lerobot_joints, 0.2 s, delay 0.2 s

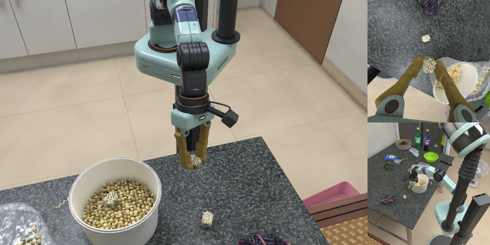R joints -40 48 64 -3 52 -33, 408 277 952, 24 16 -96, 94 -29 19, 26. Torso joints 726. Camera 855 505 1520, -64 -36 -68, -49 87 0
{"j1.pos": -39.5, "j2.pos": 47.5, "j3.pos": 63.8, "j4.pos": -2.6, "j5.pos": 52.0, "j6.pos": -33.3, "grip.pos": 26, "t1.pos": 726.2}

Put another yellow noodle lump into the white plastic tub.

{"j1.pos": -27.3, "j2.pos": 55.2, "j3.pos": 52.9, "j4.pos": -1.9, "j5.pos": 51.0, "j6.pos": -43.3, "grip.pos": 23, "t1.pos": 726.1}
